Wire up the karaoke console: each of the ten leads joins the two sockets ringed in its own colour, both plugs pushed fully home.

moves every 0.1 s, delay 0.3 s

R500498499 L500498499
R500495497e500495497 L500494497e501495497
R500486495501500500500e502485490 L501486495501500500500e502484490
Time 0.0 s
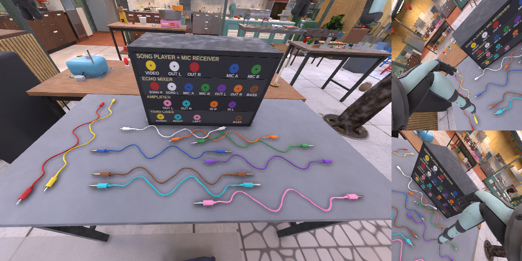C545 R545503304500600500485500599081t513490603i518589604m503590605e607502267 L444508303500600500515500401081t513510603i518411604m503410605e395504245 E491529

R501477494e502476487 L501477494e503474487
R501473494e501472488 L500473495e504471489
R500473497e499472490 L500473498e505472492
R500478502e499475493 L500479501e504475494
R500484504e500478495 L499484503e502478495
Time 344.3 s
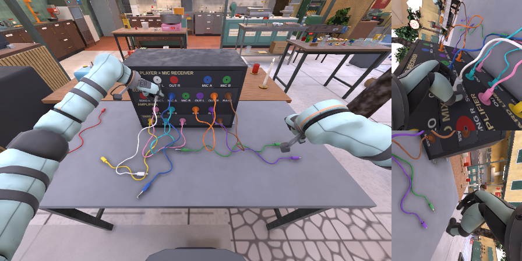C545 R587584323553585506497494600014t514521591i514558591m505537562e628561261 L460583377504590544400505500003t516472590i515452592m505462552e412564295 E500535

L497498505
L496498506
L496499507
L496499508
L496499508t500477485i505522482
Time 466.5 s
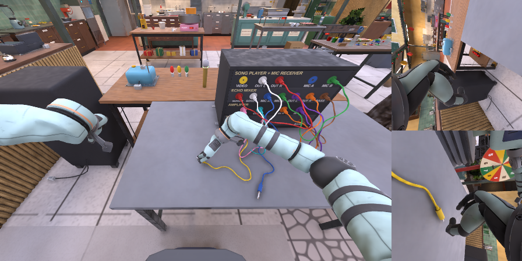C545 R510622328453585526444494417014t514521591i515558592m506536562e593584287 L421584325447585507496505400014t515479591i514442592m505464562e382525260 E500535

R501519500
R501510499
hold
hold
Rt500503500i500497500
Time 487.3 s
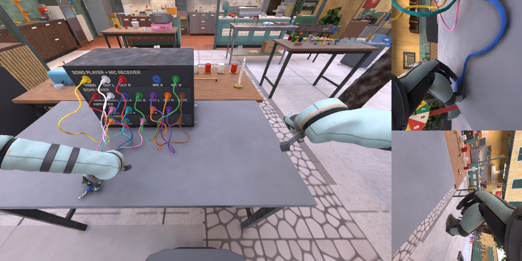C545 R586583324553585507496494600014t514521590i515558591m505537562e628536259 L402632298469584457585505448004t515474590i515451591m505463557e389544278 E500535

L502460502500502500500t502480489
L503455505500505500500i504519487m500499498
L506452512500509500500
L508451519500514501500t502480488
L509450522500516501500
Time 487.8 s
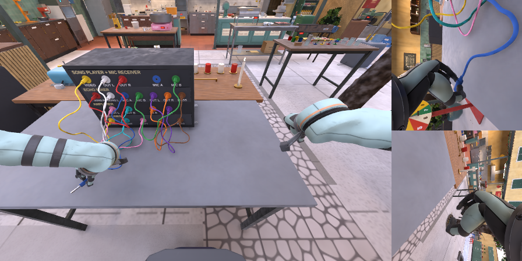C545 R586583324553585507496494600014t514521590i515558591m505537562e628536259 L403618299468585458584505446004t515473591i515451592m505462554e387537274 E500535

L510450522500516500500
L510451521500516500500
L509451521500517501500
L509451521500517501500
L509451522500516500500
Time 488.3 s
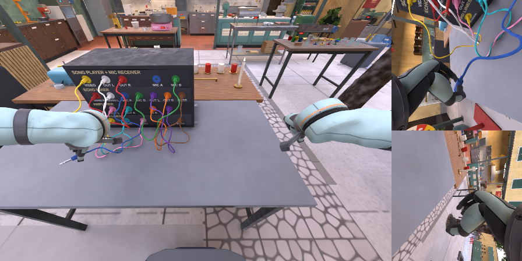C545 R586584324553585507496494600014t514521590i515558591m505537562e628536259 L407592310458585468567505426004t515473591i515452592m505462553e385526267 E500535

L510451522500516500500
L510453521500517500500
L511459519500518500500
L513466517501519500500
L515477515501519500500
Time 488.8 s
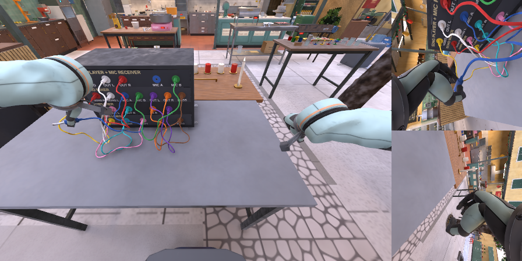C545 R586583324553585507496494600014t514521590i515558591m505537562e628536259 L412565323450585482540505408004t515473591i515452592m505462553e385520263 E500535

L515487512500519501500
L516494510500519500500
L517498508501519500500
L517500507501519500500
L517501507500519500500
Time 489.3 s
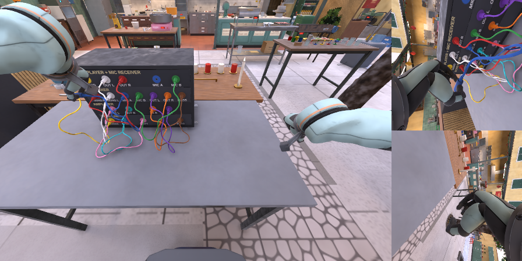C545 R586583324553585507496494600014t514521590i515558591m505537562e628536259 L420552333446584501505505400004t515473591i515452592m505462553e386519263 E500535

L517501507500519500500
L517501507500519499500
L517501507500519499500
L516500507500519500500
L516500507500519500500
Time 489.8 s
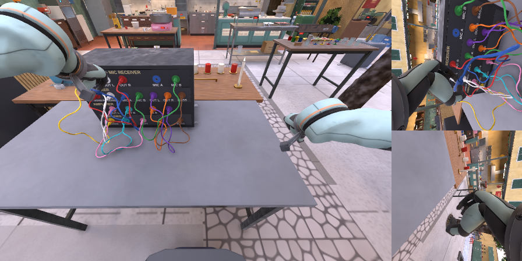C545 R586583324553585507496494600014t514521590i515558591m505537562e628536259 L430553338450584520469505405004t515473591i515452592m505462553e385522263 E500535

L516500508500519499500
L517500508501519499500
L516501508501519500500
L516501507500519500500
L516500508500519500500
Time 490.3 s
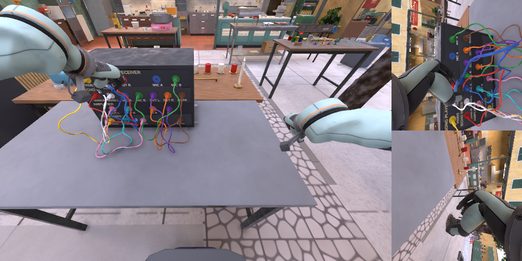C545 R586583324553585507496494600014t514521590i515558591m505537562e628536259 L440554344461585536437505422004t515473591i515452592m505462553e384525265 E500535

L516500508500519499500
L517501508500519499500
L517500508501519500500
L516500508501519500500
L516500508500519500500
